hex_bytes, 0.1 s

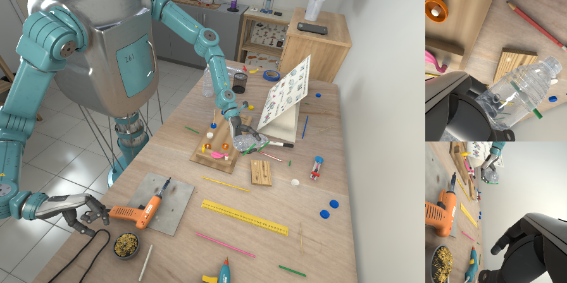R -271 588 233, 61 68 -41, 77 -39 50, 17, tips 15 24 124, 16 69 125, 6 44 74. L 202 582 559, 69 -9 -72, 25 -90 35, 31, tips 16 -22 124, 21 -68 125, 4 -68 125. Base. Camera 1471, 5 72 70, 100 -7 0

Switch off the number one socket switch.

7BF7DC7F381C7808A9D2B800800800800800800800800800800800800800800800D57800800800800800800800800800800800800
